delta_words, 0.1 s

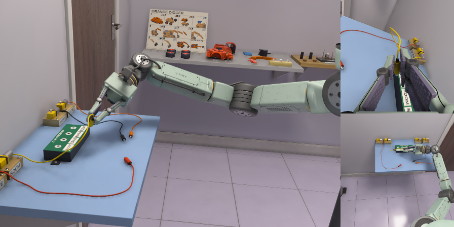R -177 353 841, -39 35 -85, -86 -48 20, 10. Camera 459, 2 37 93, 100 -6 0

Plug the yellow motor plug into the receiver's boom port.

R left 13 up 8 away 4 tipnear 15 cw 8 tipright 3 close 9
